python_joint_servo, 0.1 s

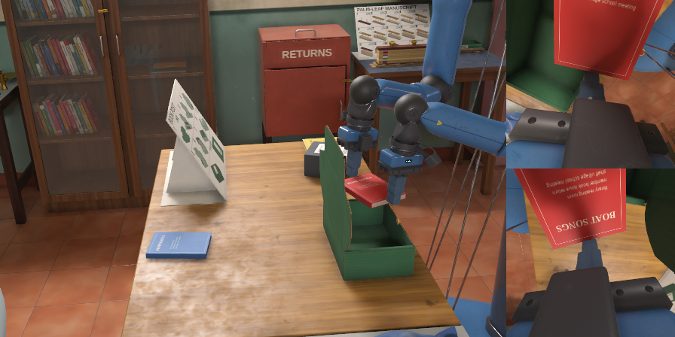R joints -28 1 108 -1 -101 -75, 424 -34 126, 14 5 -99, 96 23 15, 0. L joints -16 -10 120 -2 -102 -61, 381 138 126, 13 0 -99, -96 -24 -13, 0. Torso joints 757. Base. Camera 936 1335 788, -16 -90 -41, -98 19 -4
right.servo_j([-0.497, 0.023, 1.877, -0.025, -1.757, -1.317])
right.gripper.move(0.000)
left.servo_j([-0.279, -0.180, 2.088, -0.040, -1.782, -1.058])
left.gripper.move(0.000)
torso.move(0.757)
base.move(0.000, 0.000, 0.000)

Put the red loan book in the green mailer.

right.servo_j([-0.599, 0.085, 1.806, -0.033, -1.746, -1.088])
left.servo_j([-0.111, -0.144, 2.056, 0.018, -1.766, -1.349])
